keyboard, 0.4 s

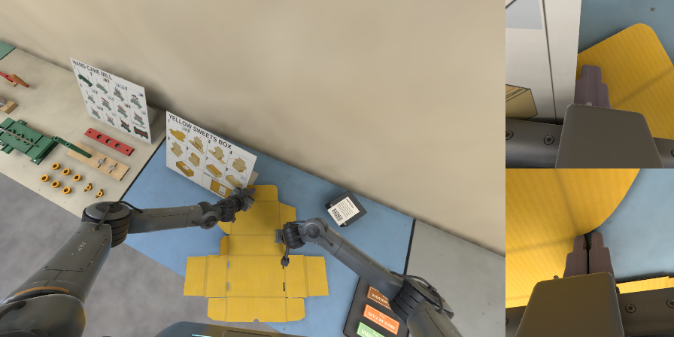R 131 920 39, -3 100 2, 100 3 -5, 6. L -2 898 238, 47 71 53, 78 -4 -63, 0. Base. Camera 944, 0 93 36, 100 0 0

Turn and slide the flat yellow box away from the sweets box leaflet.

R> x6 L> a4 s7
